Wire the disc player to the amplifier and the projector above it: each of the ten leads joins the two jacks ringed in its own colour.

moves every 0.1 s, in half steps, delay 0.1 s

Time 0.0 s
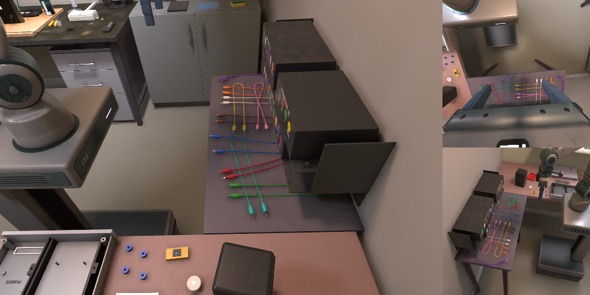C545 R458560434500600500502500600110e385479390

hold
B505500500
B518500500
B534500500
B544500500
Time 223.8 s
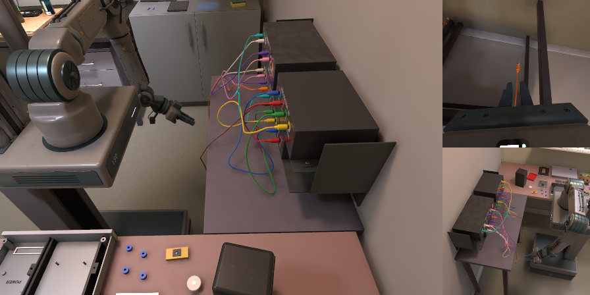C545 R464689483575566506479515597027e404564482

R498490499
R494472499
R488442500
R481410501
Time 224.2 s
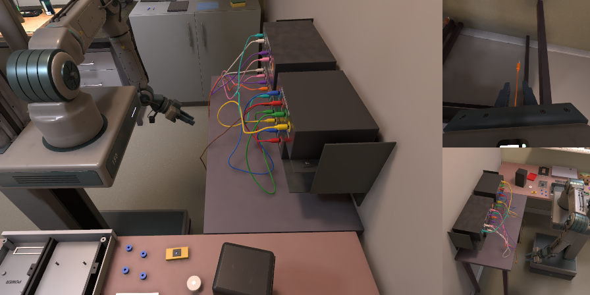C545 R464687483575566506479515597026e403561482

R477386500
R475374499501500498500e472378461
R475372499501502498518e471378451
R475372499503502499500e475380439
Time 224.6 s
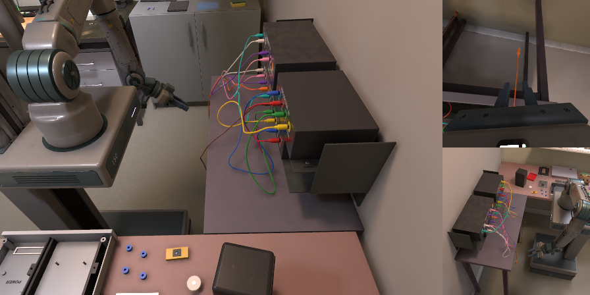C545 R459665483575566506479514597026e399540476

R475372499503504499500
R475372499503504499500
R475372499504504498500
R477372500504504498500
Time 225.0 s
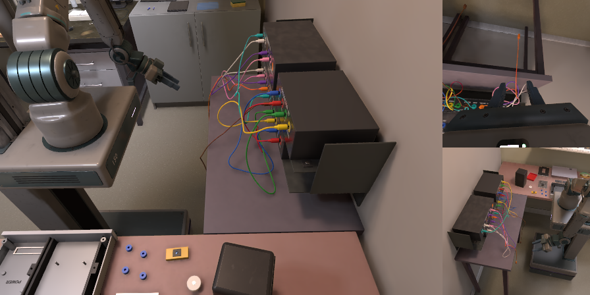C545 R454638483575565506481512597044e395515462

R482370499505504499500
R490370501505504499500
R520386502503506499500
R558414508503506499500
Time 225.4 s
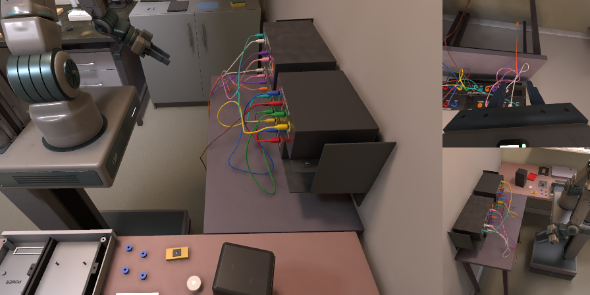C545 R450612483576565507483509598044e396495441

R586470511505504499500e525494489
R591534511505504499500e520528546
R571588509504504498500
R547616506505504499500
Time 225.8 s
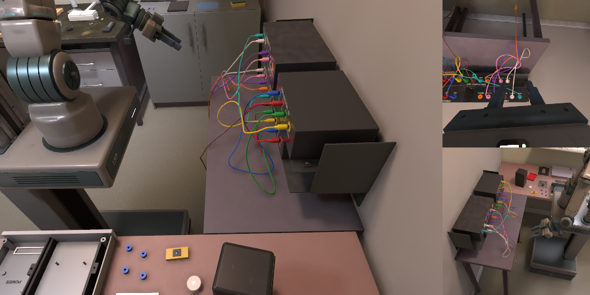C545 R464604484576564506487506599044e402492437

R524630502
R508634498504504500500
R500634500504504500500
R498632499506504501500
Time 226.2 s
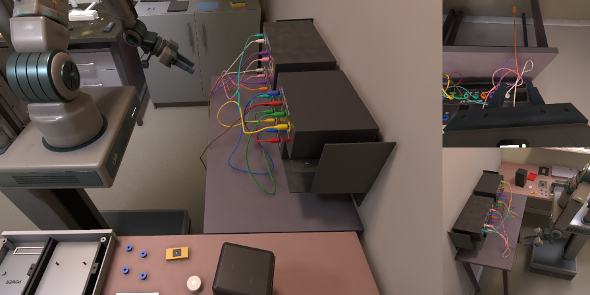C545 R471625485577563506489504599044e404510458

R499632497506502501500e505618575
R499632497505502499500
R497630501505502499500
R498630499504504500500
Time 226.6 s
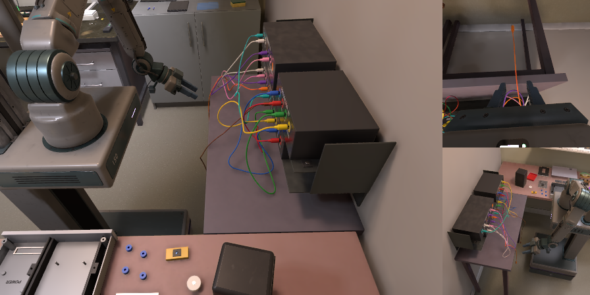C545 R471653485577563506492500600044e406534474

R501630498503504502500
R502630501503502502500
R507624500
R512614500503500499500
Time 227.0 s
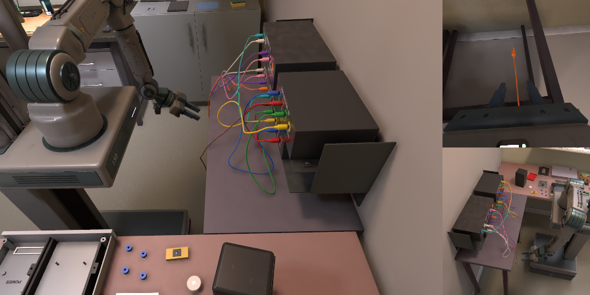C545 R471680485578563506495497600044e409560481

R516590500
R521558500e508560498
R518528501e508528498
R508510502e505508499
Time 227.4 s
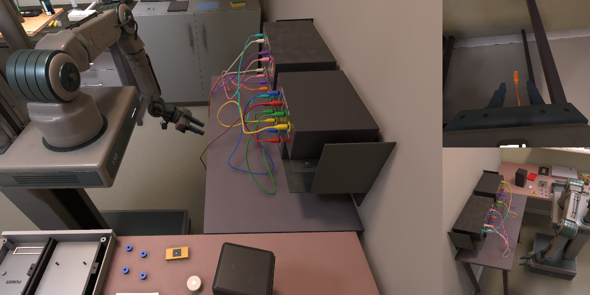C545 R474701485578562506495496600044e413579482

Re500500500
hold
hold
hold
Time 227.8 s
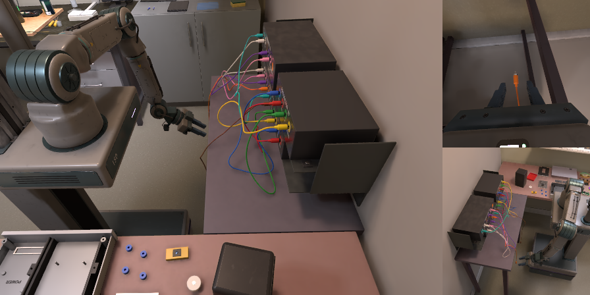C545 R476704485578562506495496600044e413581482

hold
R512506500499500502495
R522514501498500503500
R531522502500500504500
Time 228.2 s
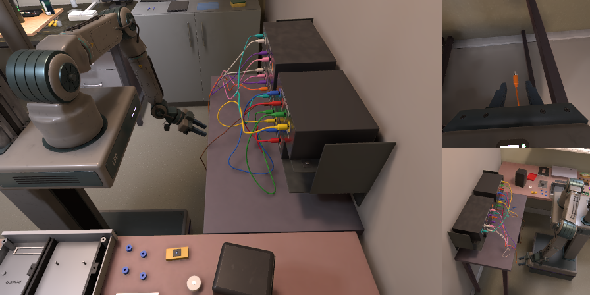C545 R476704486578563506495496600040e413581482

R534524501
R527522502
R520516502
R511510502
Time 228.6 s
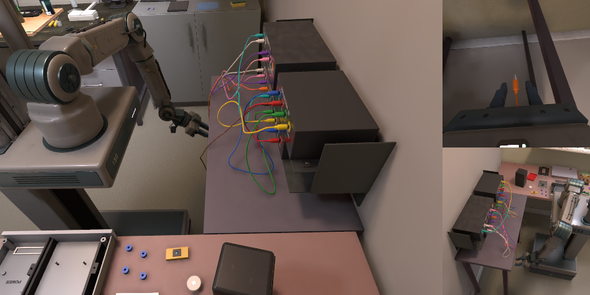C545 R483709486577564506495496600039e418585480

hold
hold
R500500500500500500461
hold
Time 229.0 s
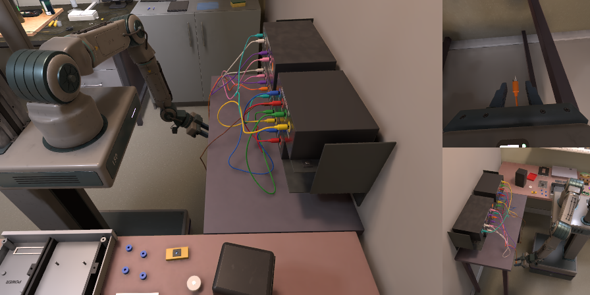C545 R484710486577564506495496600039e419587480

hold
hold
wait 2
R501500498e490502501
Re460508505
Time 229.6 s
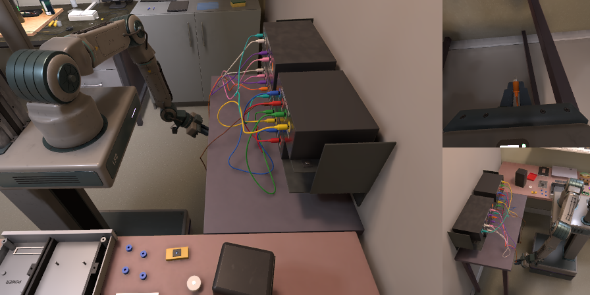C545 R484710486577564506495496600011e419587480

Re439516506
R498500499e433520505
R498498499e439520502
R487488499e452502503
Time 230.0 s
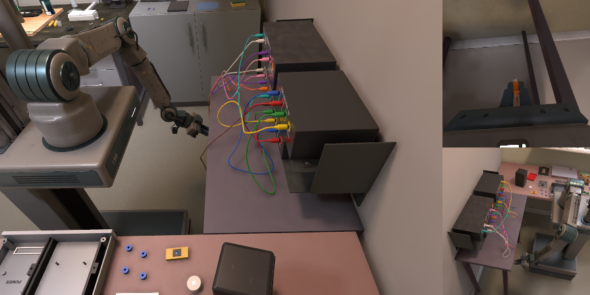C545 R484710486576564506495496600011e410590481

R470474499499500502500e465478505
R447448500500500504500e463438509
R431422499498500511500e458402508
R433396500497500521500
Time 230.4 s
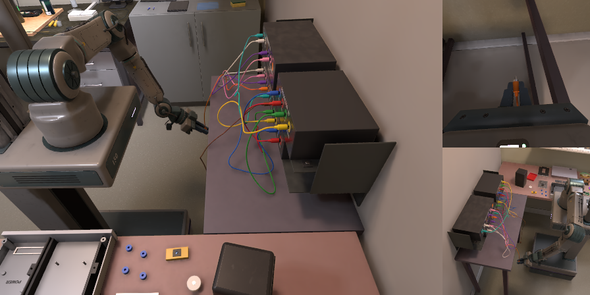C545 R477702486575566507495496600011e401585482

R447382500497500533500e503332490
R468372500498500540500
R483368497496500544500
R494366499496500544500
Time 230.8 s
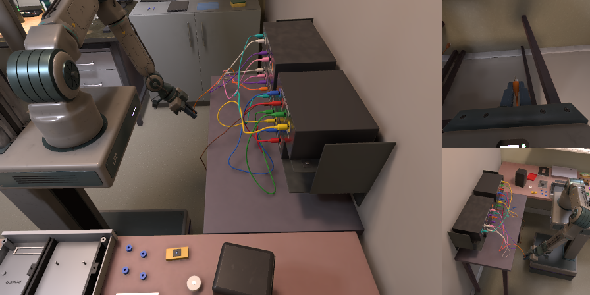C545 R467678486558581506495497600011e400553480

R498364499496500544500
R500364500495500545500
R499364502495500545500
R500364500496500544500
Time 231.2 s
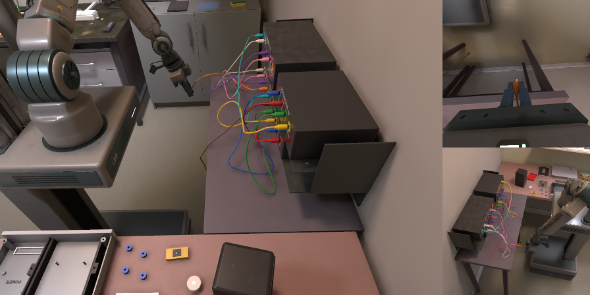C545 R466651486530595503496498600011e404523468

R503364499495500541500
R503362499494498534500e506440446
R504364500496490523500e499444446
R507372495497462512500e503442439
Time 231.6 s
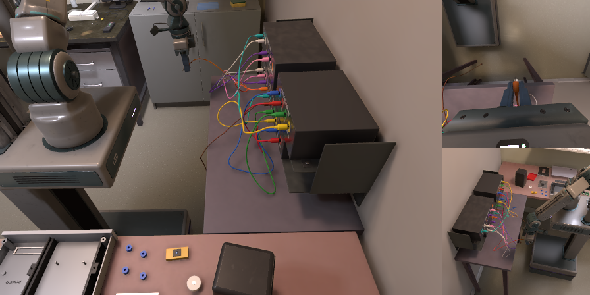C545 R465623486504600501495499600011e404508456

R517386487499430506500e514442432
R527408477499408502500e526450432
R535428467500398500500e534458437
R543450458500396500500e539466444
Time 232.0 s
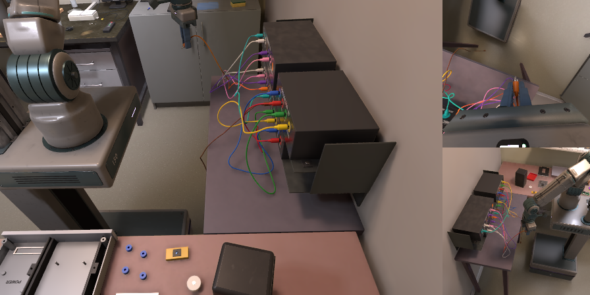C545 R469601482500600500447500584011e406497443

R552466449498394499500e541476452
R557482445496394491500e534480457
R557490445497396482500e521480456
R554498446491400472500
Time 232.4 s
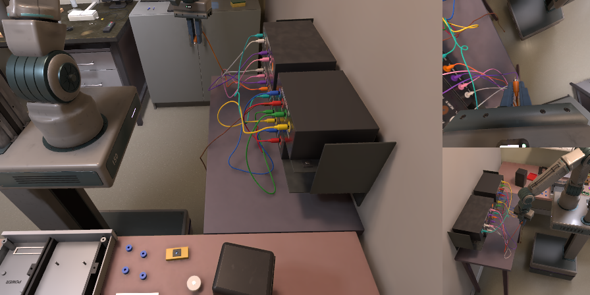C545 R480595472503600500403503525011e414491432

R555502444486402464500
R554502446480402458500
R554500446474404457500
R553502448467408458500
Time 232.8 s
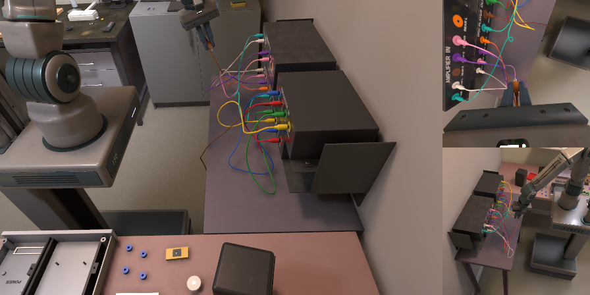C545 R490595462525597499410523464011e415487423

R555504449460410458500e482498503
R559504446452414459500e477508528
R560506444449418461500e473520554
R565512443453432473500
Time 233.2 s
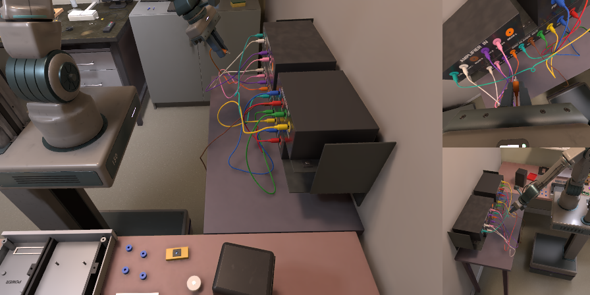C545 R501596450553585499459525412011e412486423

R571518444461446484500
R562522457474470492500
R541522477489488498500
R516514496
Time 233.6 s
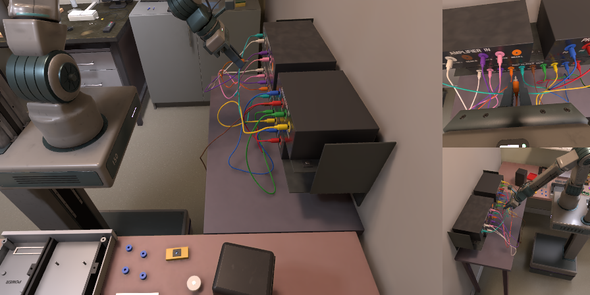C545 R515600439564577500500500400011e415492433

R506504497500500500500
hold
hold
hold
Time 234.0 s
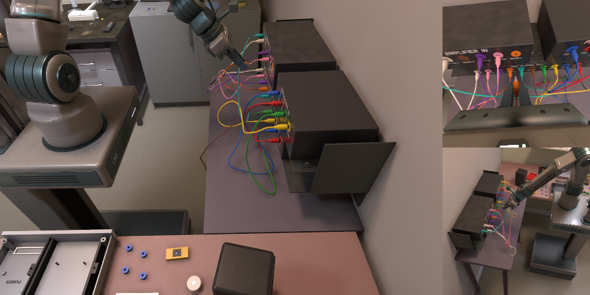C545 R517601439564577500500500400011e418493435

R500500500
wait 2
R520504498
R540508495
R557510494
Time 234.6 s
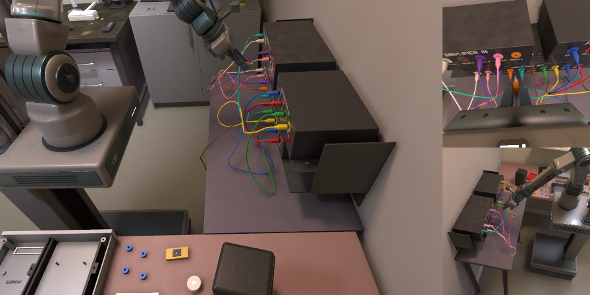C545 R518601439564577500500500400011e419493435

R560508496501502498500
R549504496
R535502499
R522498499
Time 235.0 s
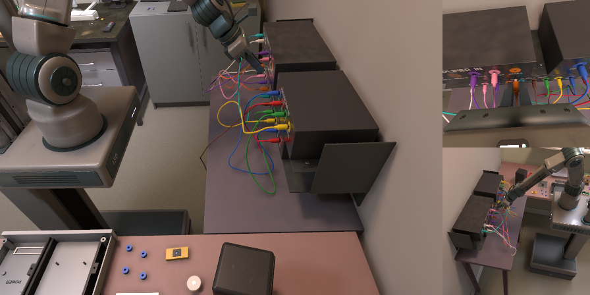C545 R530603438564577499499500400011e429496434

R514498499
R513498501
R513498501
R518498501
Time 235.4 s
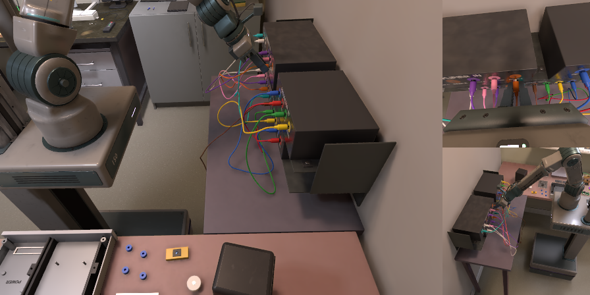C545 R533603438564577499499500400011e433496432

R522498501
R525496501
R522494501
R522494501
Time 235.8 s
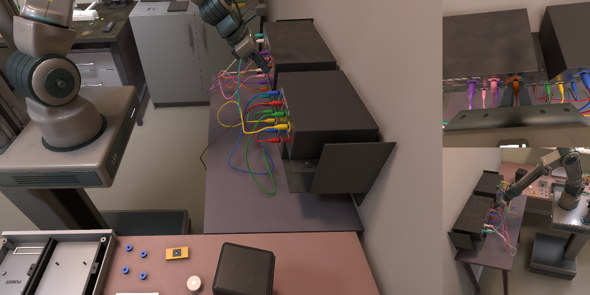C545 R534603438563578499499499400011e435496430

hold
hold
hold
R507496500
R500498500500500496515
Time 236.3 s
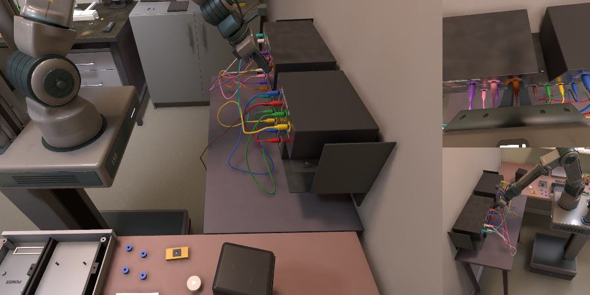C545 R535603438563578499499499400011e436496429

hold
hold
hold
R497500501
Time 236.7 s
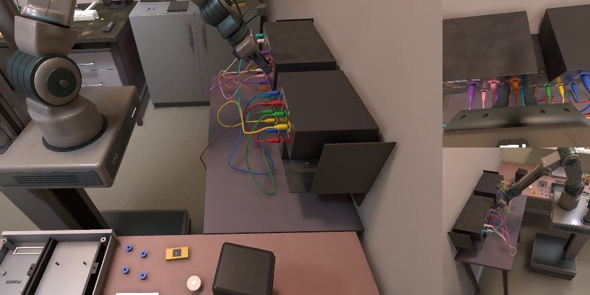C545 R535603438564577499499500400026e434497432

R487492502
R477480500
R456462500
R439448497
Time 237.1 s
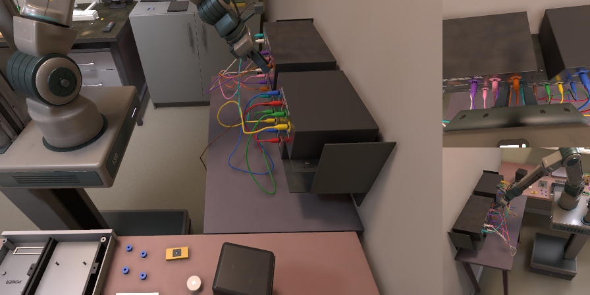C545 R532601438565576499499499400026e432495431

R432440498
R437444498
R454460499
R471476497
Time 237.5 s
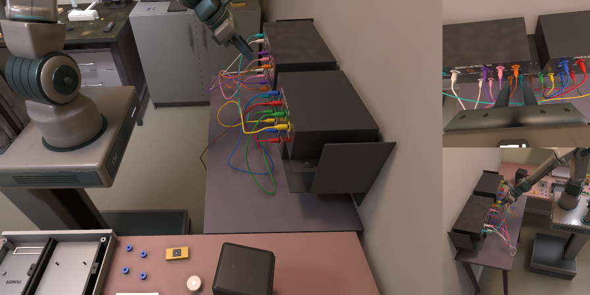C545 R520590438565576499499500400026e419487421

R488488497
hold
hold
hold
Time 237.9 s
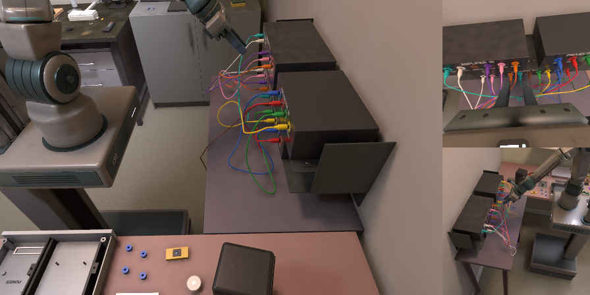C545 R516587438564576499499500400026e415484415

B496500500
R500500500 B485500500
Re496502507 B468500500
B453500500
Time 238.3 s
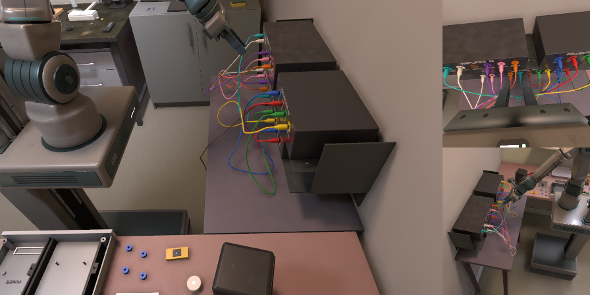C545 R515587438564577499499500400026e413484416

B445500501
B443500501
B448500500
B458500500
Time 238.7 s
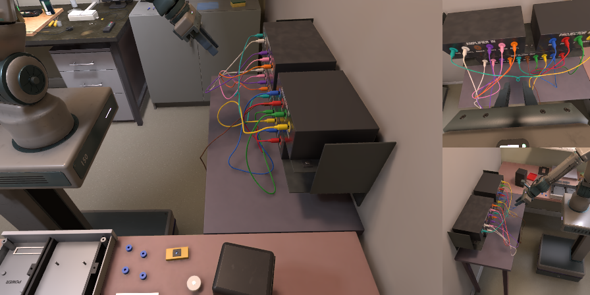C545 R493587438564577499499500400026e392484417

B474500500
B490500500
hold
hold
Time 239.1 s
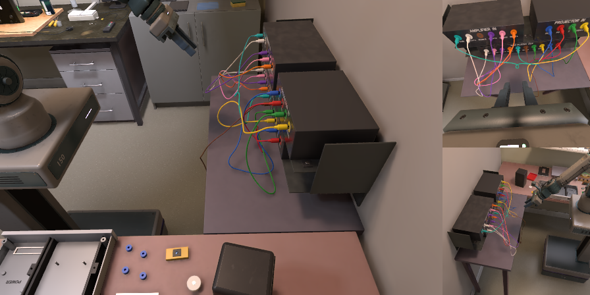C545 R480587438565576499499500400026e379484417

hold
hold
hold
hold
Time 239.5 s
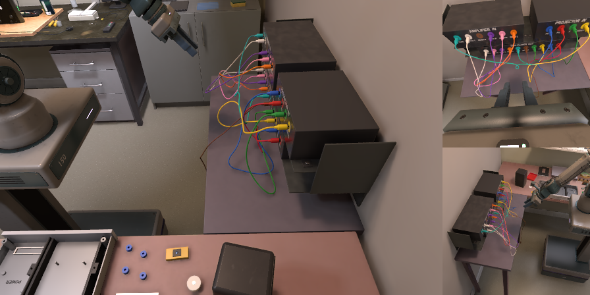C545 R481587438564576499499500400026e380484417

R500504500
R500516500e500516500
R500530500e499532497
R500542500e499544497
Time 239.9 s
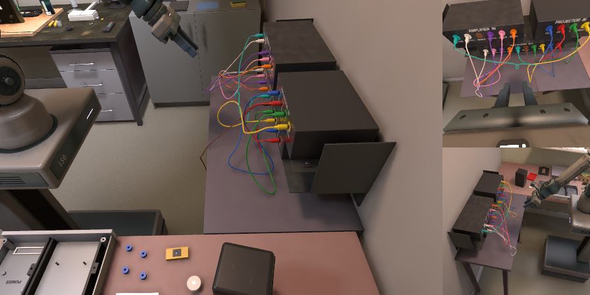C545 R481588438564576499499500400026e380486417

R500550500e500548507
R500556500e502550513
R500550500e500546507
R498544499e500542500
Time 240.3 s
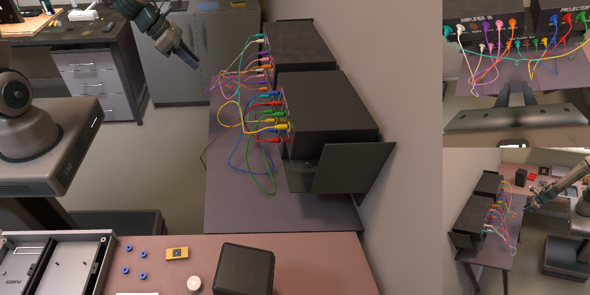C545 R481599438564576499499500400026e380495419

R498542499e498542499
R500544500e499544502
R500544500e500544500
R500542500e501542498
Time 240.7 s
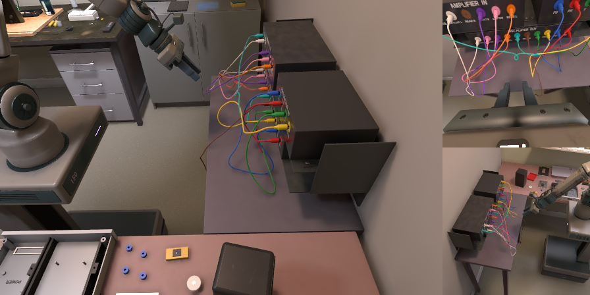C545 R481608438564576499499500400026e380504419

R500540500e499542497
R500542500e500544500
R500540500e499542495
R498530499e498538483
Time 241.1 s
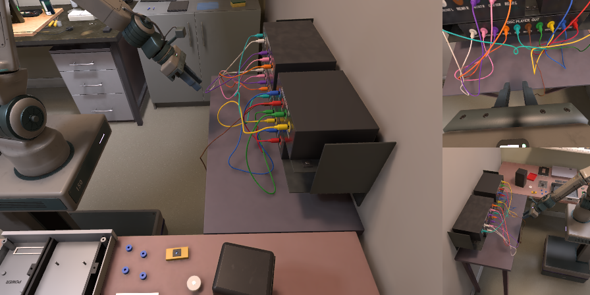C545 R481617438564576499499500400026e380513419

R500516500e499522486
R500504500
hold
hold
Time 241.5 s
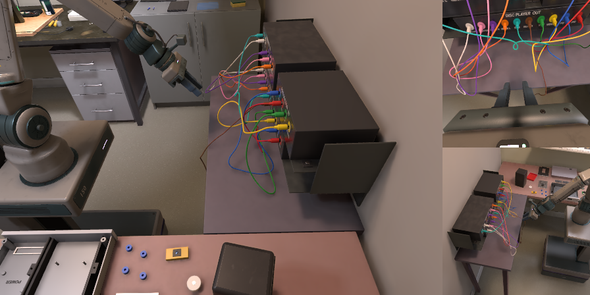C545 R481621438564576499499500400026e380518416

hold
hold
hold
Re508498486
Re514496476
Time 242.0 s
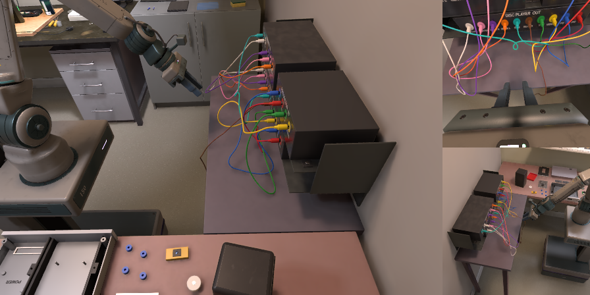C545 R481621438564577499499500400026e380518417

Re515494474
Re513496477
Re512496479
Re512498479
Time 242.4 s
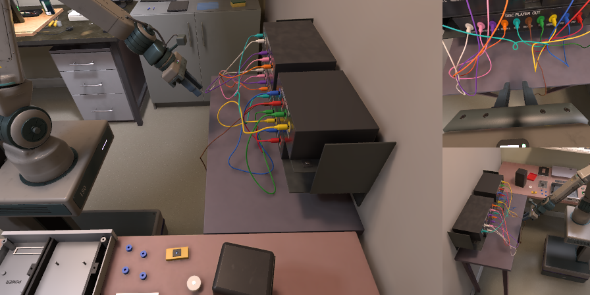C545 R481621438564576499499499400026e383517412

hold
Re511498481
Re515498478
hold
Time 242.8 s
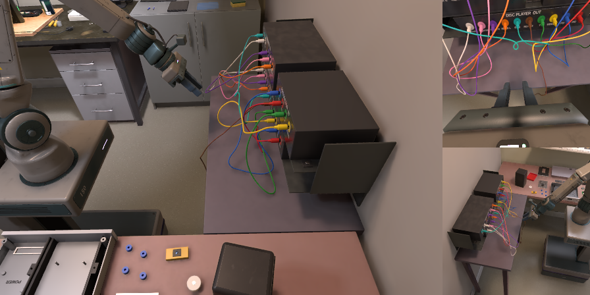C545 R481621438564576499499499400026e385517408

R500500500500500500518e510498483
R499486502e503496479
R502466497
R501434494503502499500
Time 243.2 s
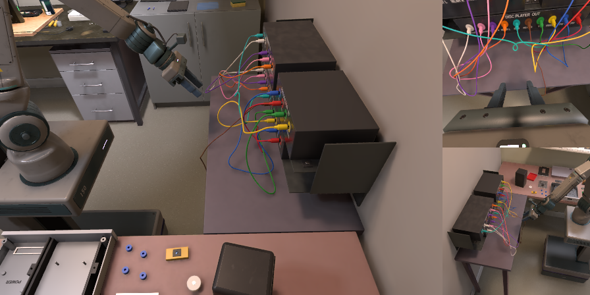C545 R481619438565576499499499400044e387517404

R502404485504504500500
R488406454514516508500
R468434419524530518500
R458482402532548528500
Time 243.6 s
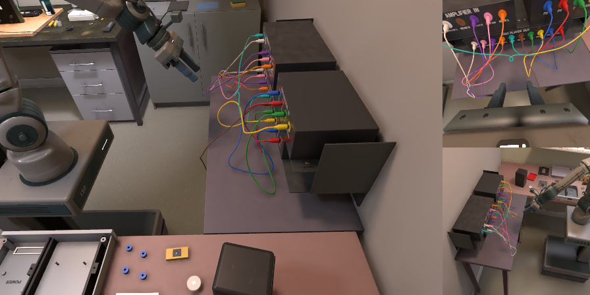C545 R480604434563578499494504400044e378514395

R456522401536560537500
R461562420537568540500
R468590440533572540500
R475608460528574539500
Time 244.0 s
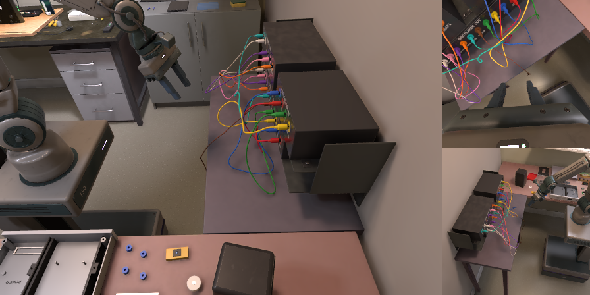C545 R471606415543590499453522414044e372513389

R482616476523576541500
R486618488516576540500
R490620494511578537500
R489622496508578530500
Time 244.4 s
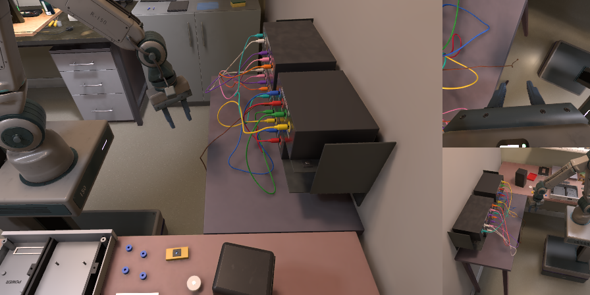C545 R467632409513599500408511462044e390516396

R486622496505580519500
R486620496503580506500
R488620497504580493500
R490610497510572478500
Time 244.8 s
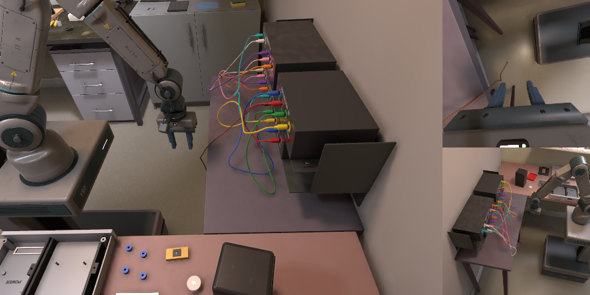C545 R464654408501600500401501511044e410526405

R492594498514560464500
R494580494513554457500
R497578494520552454500e592562405
R499580497526552451500e609596420
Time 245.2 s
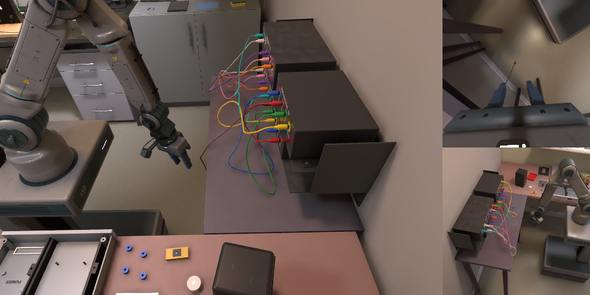C545 R462677407527596502422520559044e424534400

R500582507534550448500e621632447
R499584509540548451500e618666483
R500590504543546453500e607694515
R501606503544542461500e586714520
